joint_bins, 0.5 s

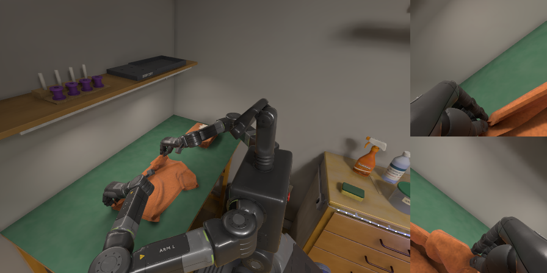R joints 93 49 -88 120 -151 73 -101, 570 -162 87, 36 0 -93, 93 2 36, 0, tips 15 41 124, 22 53 127, 2 50 125, -13 47 122, -28 49 109. L joints 89 45 -88 112 28 -73 80, 594 170 47, 30 2 -95, -95 -7 -30, 0, tips 15 -40 125, 22 -51 126, 2 -48 126, -13 -47 122, -28 -49 109. Torso joints 187. Base. Camera 39 596 776, 31 -79 -52, -91 -41 8

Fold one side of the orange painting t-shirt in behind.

110 131 119 147 97 145 152 0 128 128 128 128 128 128 128 128 128 128 128 128 128 128 128 118 132 125 140 103 127 142 0 128 128 128 128 128 128 128 128 128 128 128 128 128 128 128 128 128 128 128
